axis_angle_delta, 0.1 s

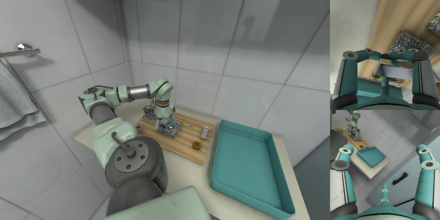R 301 -285 405, 34 94 -7, 94 -33 7, 142, tips 0 -82 147, 71 41 147, -71 41 147. L 188 568 104, 0 0 -100, -15 99 0, 18, tips 0 18 132, 15 -8 132, -15 -8 132. Base. Head 72 35. Camera 41 92 576, 25 77 -58, 95 -31 1

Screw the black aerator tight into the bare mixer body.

right position: 0.0 0.0 0.0; rotation: -0.85 -0.53 0.02 0.1
left position: 0.1 0.1 0.1; rotation: -0.01 0.00 1.00 11.5; gripper: 0.4; thumb: 0.0 -0.8 -0.5; index: -1.3 0.6 -0.9; middle: 1.1 0.8 -0.8
base: 0.0 0.0 0.0
